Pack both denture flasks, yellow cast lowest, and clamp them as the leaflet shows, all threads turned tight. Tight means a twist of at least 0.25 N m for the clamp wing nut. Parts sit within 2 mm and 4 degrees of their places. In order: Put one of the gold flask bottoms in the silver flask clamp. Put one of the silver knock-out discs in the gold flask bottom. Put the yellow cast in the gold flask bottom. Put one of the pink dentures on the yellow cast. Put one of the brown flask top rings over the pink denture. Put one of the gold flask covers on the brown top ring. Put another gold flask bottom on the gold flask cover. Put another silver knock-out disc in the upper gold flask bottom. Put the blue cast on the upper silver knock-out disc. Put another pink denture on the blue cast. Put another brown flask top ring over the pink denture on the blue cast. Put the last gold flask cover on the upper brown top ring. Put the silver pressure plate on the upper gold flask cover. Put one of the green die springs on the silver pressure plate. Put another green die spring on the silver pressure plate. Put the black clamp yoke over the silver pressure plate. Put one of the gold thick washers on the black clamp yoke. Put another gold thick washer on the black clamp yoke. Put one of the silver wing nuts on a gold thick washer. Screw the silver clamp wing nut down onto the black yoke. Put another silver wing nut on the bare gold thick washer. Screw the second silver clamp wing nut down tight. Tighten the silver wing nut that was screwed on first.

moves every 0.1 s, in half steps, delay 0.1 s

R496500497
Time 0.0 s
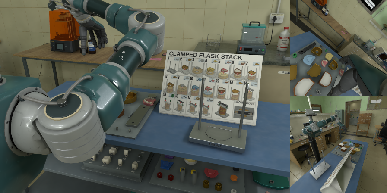C525 R444558494500600500526500597096t515488623i521606624m504606625r487607622l472604602e499530417

hold
R498500496
R500498496 B501501500
R502498495 B502502500
R499498494 B502503500
R499500494 B502504500
R502500490 B503504499
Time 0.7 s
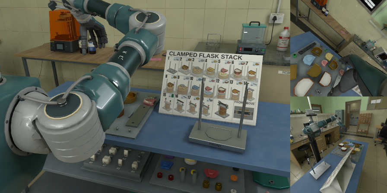C525 R444558494500600500526500597096t515488623i521606624m504606625r487607622l472604602e499530417

R503498489 B504504499
R505500488 B504505499
R507500487 B504506500
R503500485 B505506499
R503498485 B505506499
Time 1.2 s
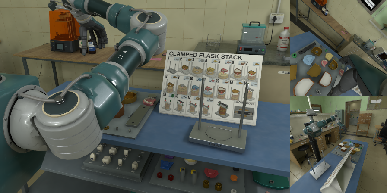C525 R444558494500600500526500597096t515488623i521606624m504606625r487607622l472604602e500531418

R508498485 B505507499
R509498484 B506508499
R508498480500498500500 B507509499
R509500482 B507509499
R510500481 B507510499
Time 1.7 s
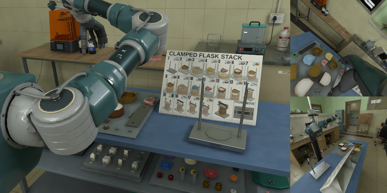C525 R444558494500600500526500597096t515488623i521606624m504606625r487607622l472604602e501531420

R509500479 B507510499
R510498476 B508511499
R511500478 B508511499
R513498477 B509511499
R512500476 B509511499
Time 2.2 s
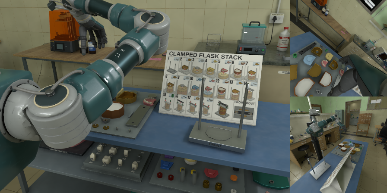C525 R444558494500600500526500597096t515488623i521606624m504606625r487607622l472604602e502531421

R514498475 B510512499
R514500475500498500500 B510513498
R514498475 B510513498
R513500473 B510513499
R514498472 B510513499
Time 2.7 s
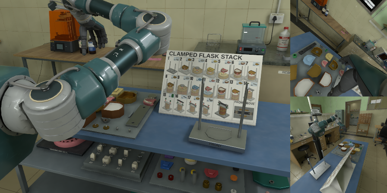C525 R444558494500600500525500597096t515488623i521606624m504606625r487607622l472604602e504531423

R516498471 B510514499
R516498471 B510514498
R516498471499498498500 B511515498
R516498471 B511515498
R516500471 B511515498
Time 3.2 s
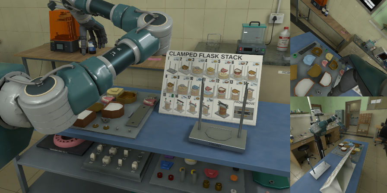C525 R444558493500600500525500597096t515488623i521606624m504606625r487607622l472604602e504532425

R516500471 B511514499
R517498468 B512514499
R518498470 B512515499
R516500471 B512515498
R516500471500498500500 B511516498
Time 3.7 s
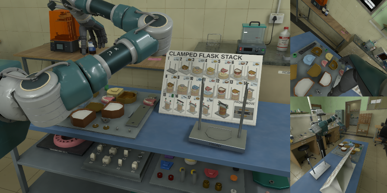C525 R444558494500600500526500597096t515488623i521606624m504606625r487607622l472604602e504533426

R516498468 B511515498
R518498467 B511515498
R516498468 B512515498
R518500471 B512515498
R516500471 B512515499
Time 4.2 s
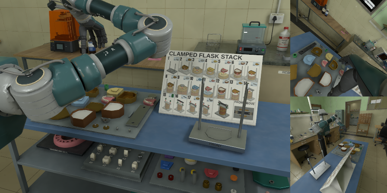C525 R444558493500600501526499597096t515488623i521606624m504606625r487607622l472604602e504534426

R516500471 B511515499
R517498470500498500500 B511515499
R515498471 B511515498
R515498471 B511514498
R516500472 B511514498
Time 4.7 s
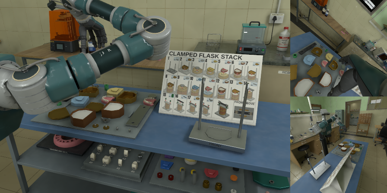C525 R444558494500600501525499597096t515488623i521606624m504606625r487607622l472604602e503536427

R515500473 B511514498
R515500473 B510514499
R513498474 B510513499
R515498473500498500500 B510513499
R515498473 B510513498
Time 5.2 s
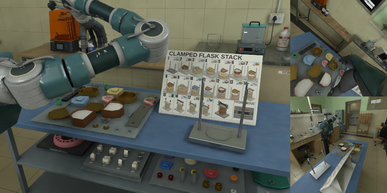C525 R444558494500600500526500597096t515488623i521606624m504606625r487607622l472604602e502537426

R514500476 B509513498
R511498475 B509512499
R511498475 B509511499
R512500477 B509511499
R511500480 B508511498
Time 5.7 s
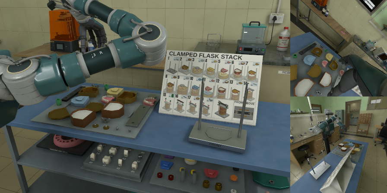C525 R444558494500600501525499597096t515488623i521606624m504606625r487607622l472604602e500539425

R511498480 B508510499
R508498479 B507509499
R509500481500498500500 B507509499
R509500483 B506509499
R507498484 B506509499
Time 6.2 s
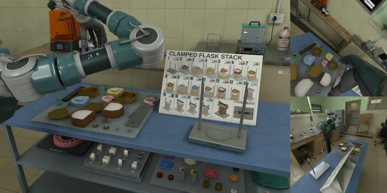C525 R444558494500600501525499597096t515488623i521606624m504606625r487607622l472604602e499541424

R505498485 B506508499
R507498484 B506507499
R505500485 B505506499
R505500485 B504506500
R505498488 B504505500
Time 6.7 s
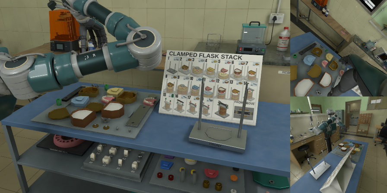C525 R444558494500600500525500597096t515488623i521606624m504606625r487607622l472604602e497542423

R503498489 B504505500
R500498493 B503504499
R500500493 B502503499
R500498493 B502502500
B502502500
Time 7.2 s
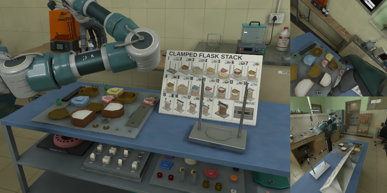C525 R443558494500600500525500597096t515488623i521606624m504606625r487607622l472604602e496543422

R500500496
B501501500
hold
hold
hold
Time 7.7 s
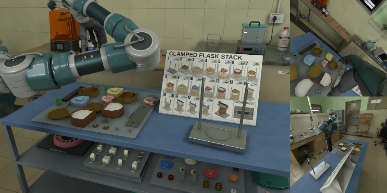C525 R444558494500600500525500597096t515488623i521606624m504606625r487607622l472604602e496543422

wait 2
Re502498492
R497500499e503492489
Re503488486
R496502498e503488486
Re502484485
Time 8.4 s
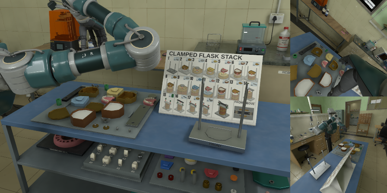C525 R444558494500600500525500597096t515488623i521606624m504606625r487607622l472604602e496542421

Re503480482
Re503478482
Re503476482
Re504474479
Re502472480
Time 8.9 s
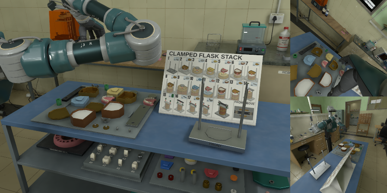C525 R444558494500600500525500597096t515488623i521606624m504606625r487607622l472604602e496536418

Re503474482
R497500499e501474483
Re503476482
Re501472483
Re501470483
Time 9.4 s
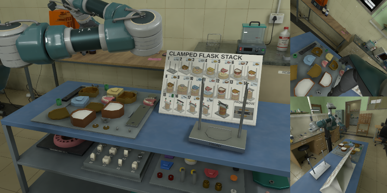C525 R444558494500600500525500597096t515488623i521606624m504606625r487607622l472604602e497529415

Re501474486
Re501476486
Re502476487
Re500472488
R496498498e500476488
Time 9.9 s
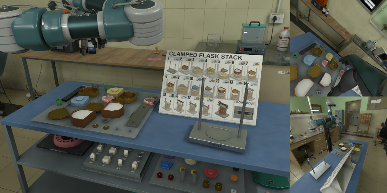C525 R444558494500600500525500597096t515488623i521606624m504606625r487607622l472604602e497522414

Re500484488
hold
hold
hold
hold
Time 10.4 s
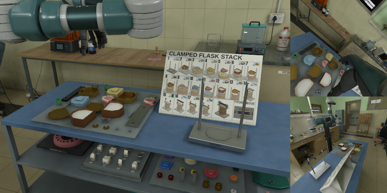C525 R444558494500600500525500597096t515488623i521606624m504606625r487607622l472604602e497519413

E497501
E479506
E448515
E414525
E392531
E390532
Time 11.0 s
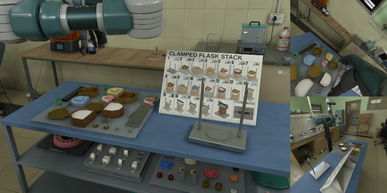C525 R444558494500600500525500597096t515488623i521606624m504606625r487607622l472604602e497519413

E410526
E443516
hold
hold
hold
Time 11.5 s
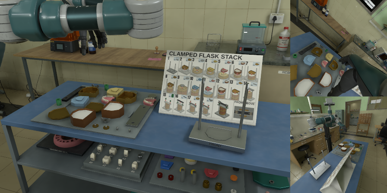C525 R444558494500600500525500597096t515488623i521606624m504606625r487607622l472604602e497519413

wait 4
Rr500497501
Ri501500500m501500500r500476499l501488505
Ri502500500m502500500r501442481l505457504
Rr502439455l507437481
Ri502500500r503460449l506449455
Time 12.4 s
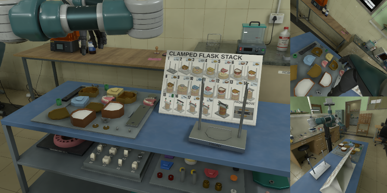C525 R444558494500600500525500597096t515488623i522605624m505606625r487580620l473589608e497519413

Rl502476457
Rr501499487l500498476
Rl501500494
R496490498r500500496l501500496
R496468498
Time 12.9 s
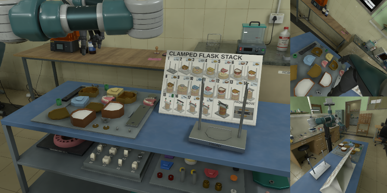C525 R444558494500600500525500597096t515488623i524605624m506606625r490540570l478539563e497519413

R496446498r500500498
R496438498r500500499
R496448500
R496470500
hold
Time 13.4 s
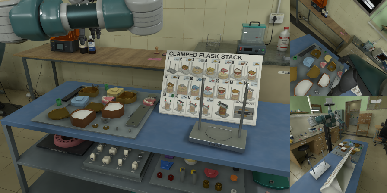C525 R444547494500600501525499597096t515488623i524605624m506606625r490540566l479539560e497516415

hold
hold
hold
hold
R495498497
hold
R495498497
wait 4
R492500498499500502500
R485504499498498508500
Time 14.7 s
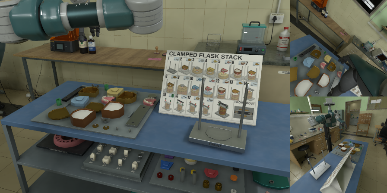C525 R443546494500600500525500597096t515488623i524605624m506606625r490540566l479539560e497515415

R476506500498498514500
R469508501497498521500
R460508501496498527500
R452508499495498533500
R445506498494498539500
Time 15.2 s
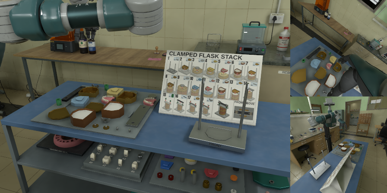C525 R437547494486599498523505597096t515488623i524605624m506606625r490540566l479539560e497516416

R440502500493500548500
R435496502490502553500
R432488503490504557500
R433478506490506564500
R436466509489510570500
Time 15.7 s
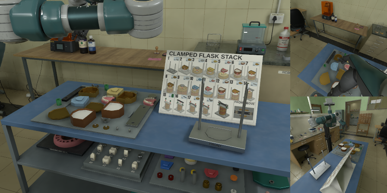C525 R421547494448585492518521596096t515488623i524605624m506606625r490540566l479539560e497519415

R444454515488516576500
R453442524485522582500
R468434534483526587500
R487428545479530590500
R514426560478538592500
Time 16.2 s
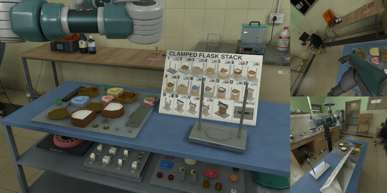C525 R407533500406533496511542590096t515488623i524605624m506606625r490540566l479539560e497522413

R540430570476544593500
R569438577475550594500
R595448583475554594500
R614456586478558593500
R625460582482558589500
